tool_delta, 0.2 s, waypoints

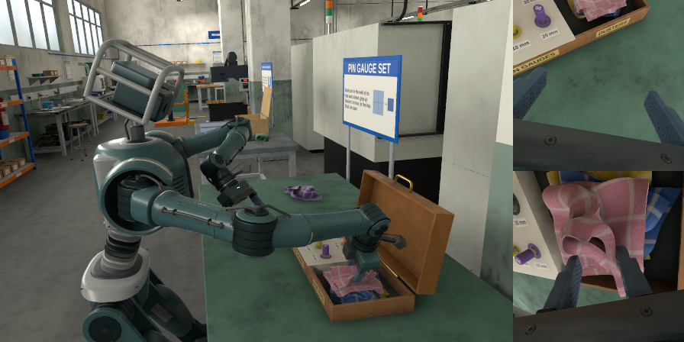R 236 541 962, -7 88 48, 14 48 -86, 40. L -23 447 1108, 59 74 -33, -51 2 -86, 110. Base. Camera 634, -1 26 97, 100 5 0

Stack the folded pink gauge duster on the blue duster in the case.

R500501482497500500500 L500500500 B500500500
